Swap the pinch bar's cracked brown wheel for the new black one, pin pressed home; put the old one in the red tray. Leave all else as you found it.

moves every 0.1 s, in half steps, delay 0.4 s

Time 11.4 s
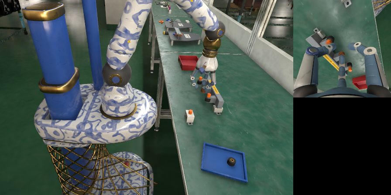C535 R567612443501600500448501585036t500474646i523513647m477513646e500507419

R502542504
R500530498
R500516498t500503500i497498500m503499500
R500508500t500505500i495497500m504498500
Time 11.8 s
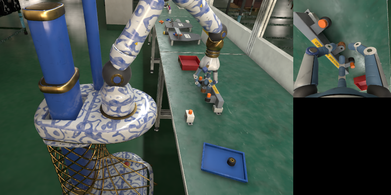C535 R573618453500600499448500585036t500474646i523513647m477513646e511512424

R500504500m504498500
Rt500505500i495497500m504498500
Rt500505500i495497500m504498500
Rt500499500i495497500m504498500
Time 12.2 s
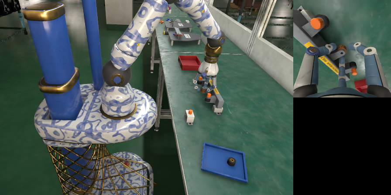C535 R573624453500600500448500585034t500475646i522513647m478512647e515514424

Rt500499500i499499500m504498500
Rt500505498i495497497m505497498
R498500500t500511496i488493493m511494494
R494500499t500511496i487493493m511494494
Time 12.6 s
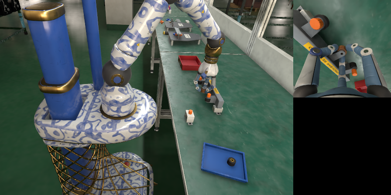C535 R574624453500600500448500585024t500480647i516510647m482510647e515514424

R486500500m511494494
R476498499i489494494
R462498499
R455492497
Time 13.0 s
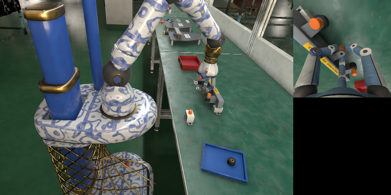C535 R573624453500600500448500585021t500480647i515508646m484509646e515514424

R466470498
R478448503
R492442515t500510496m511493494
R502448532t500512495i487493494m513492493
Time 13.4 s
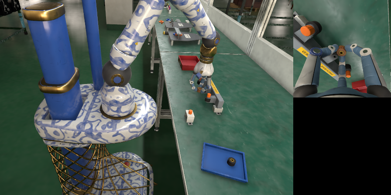C535 R567624453500600500448500585020t500481647i514508646m484510646e511512424

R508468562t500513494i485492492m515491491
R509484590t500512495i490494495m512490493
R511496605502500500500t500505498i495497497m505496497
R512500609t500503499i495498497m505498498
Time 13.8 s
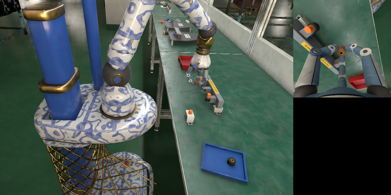C535 R563614455501600500448501585020t500481647i514508646m484509646e503508423

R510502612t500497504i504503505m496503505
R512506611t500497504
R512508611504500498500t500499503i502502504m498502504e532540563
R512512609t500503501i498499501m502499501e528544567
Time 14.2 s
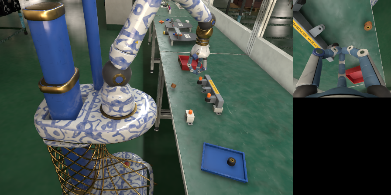C535 R566610474500600500448500585000t500490643i505503642m493503642e508511429

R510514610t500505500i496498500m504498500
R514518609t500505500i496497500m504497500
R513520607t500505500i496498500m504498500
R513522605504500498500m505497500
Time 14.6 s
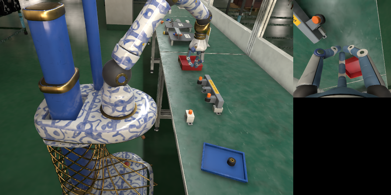C535 R568612499501600501448500585007t500488647i509505647m489506647e516519441

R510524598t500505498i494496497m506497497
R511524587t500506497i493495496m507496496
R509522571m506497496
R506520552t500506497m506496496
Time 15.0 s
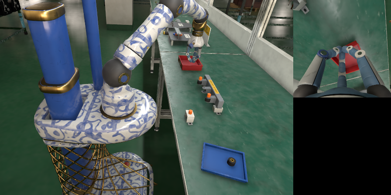C535 R571615522501600501448500585000t500492648i506504648m492504648e523532457

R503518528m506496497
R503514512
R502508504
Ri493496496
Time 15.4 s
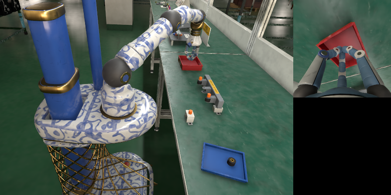C535 R573620540502600502448499585000t500493648i506504648m493504647e526551471

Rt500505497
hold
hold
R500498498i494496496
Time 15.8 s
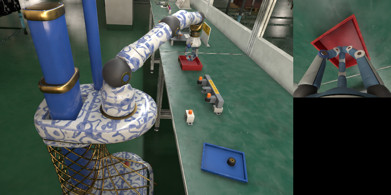C535 R574623543502600502448499585000t500493648i506504648m493504648e526557475

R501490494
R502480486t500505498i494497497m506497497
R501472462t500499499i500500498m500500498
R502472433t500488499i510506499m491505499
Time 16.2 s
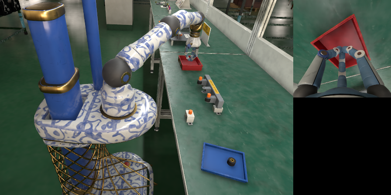C535 R574623543502600502448499585000t500493647i506504648m493504648e526557475

R501474411t500484499i516509499m485509499
R502480399t500483500i515509500m486508500
R503482391t500490500
R503484391
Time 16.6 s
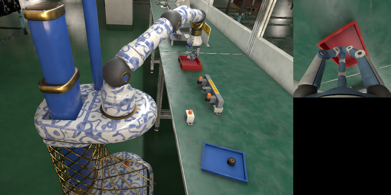C535 R574619537502600502448499585001t500492647i507504647m493504647e526551471

R503486391t500499500i502501500
R503488391i500499500
R503490391t500501500i500499500
R503492391
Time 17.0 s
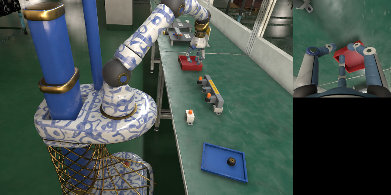C535 R574615515503600503448499585035t500474647i522513646m479512646e524532455

R503494391
R503494391
R503496393496500502500
R505498393
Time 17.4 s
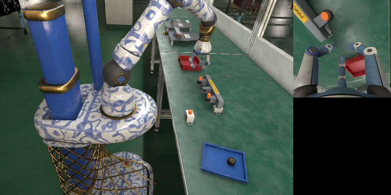C535 R574613494503600503448499585036t500474647i522513646m478513647e519520440

R504500389
R502500389
R503500391
R503500391
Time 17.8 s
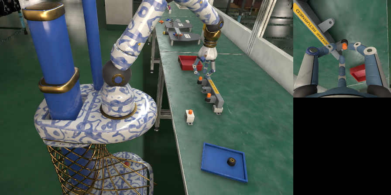C535 R575612471502600503448499585035t500475646i522513646m478513647e513514428

R503500391
R503500393
R505502393
R505504393
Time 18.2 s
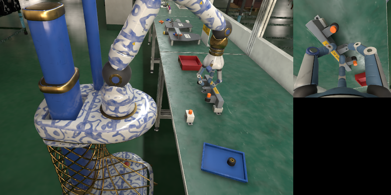C535 R575612444501600502448499585035t500475646i522513646m478513647e508510420

R503506391496500500500
R503510391
R503512391e511506476
R503514391
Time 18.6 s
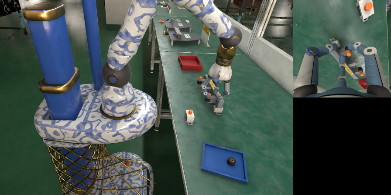C535 R575612421501600502448499585035t500475646i522513646m478513647e505509413

R503514393
R503518393
R501520393
R501520395498502500500
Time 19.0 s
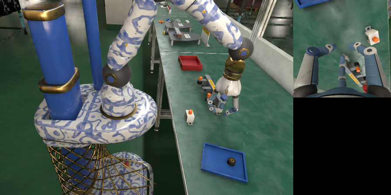C535 R575614397501600501448499585035t500475646i522513646m478513647e506509407

R502518403
R502518415498500500500
R502516431
R502514447
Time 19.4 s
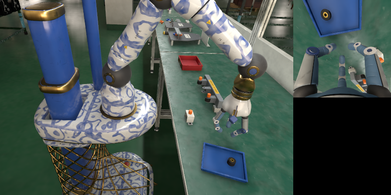C535 R576618374501600501448499585035t500475646i522513646m478513647e510513399

R502512466
R500510482
R501504494
hold
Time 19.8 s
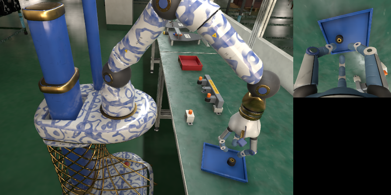C535 R576622357500600501448499585035t500475646i522513646m478513647e514517390

R500500500
hold
hold
R500510502
R499522504
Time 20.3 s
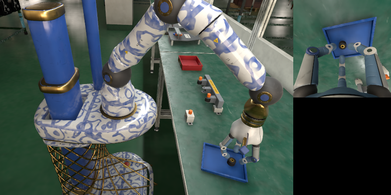C535 R576624353500600500448500585035t500475646i522513646m478513647e516519387

R499530504
R499532504
R500526502
R500516500t500503500i498499500m502499500
R500510500t500505500i496498500m504498500
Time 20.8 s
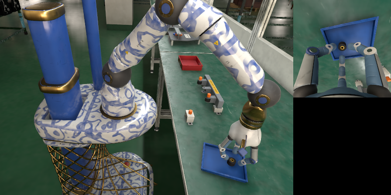C535 R576627354500600500448500585035t500475646i522513646m478513647e516520387

hold
Rt500504500i496498500m504498500
Rt500502499i498499499m502499499
R500500500t500507497i492495496m509495496
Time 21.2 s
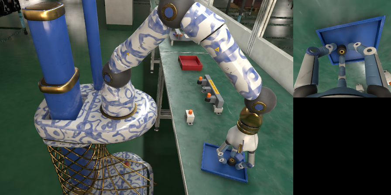C535 R576632354500600500448500585033t500476646i522512646m479512647e518522386

Rt500501500i499499500m501499500
Rt500506498i492496497m508495497
R500498500t500511495i485492493m514492493
R500496500t500515493i481489489m519489489
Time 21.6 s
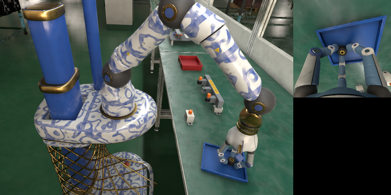C535 R576632354500600500448500585024t500481646i518510646m483510646e519522385

R500484500
R498472502
R497462521500500502500
R495458543500500504500
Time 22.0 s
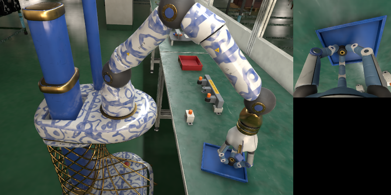C535 R576632354500600500448500585020t500483645i516509645m484509646e519522385

R493460571499500506500
R489468590499500508500
R486470602501500508500
R486472602501500506500
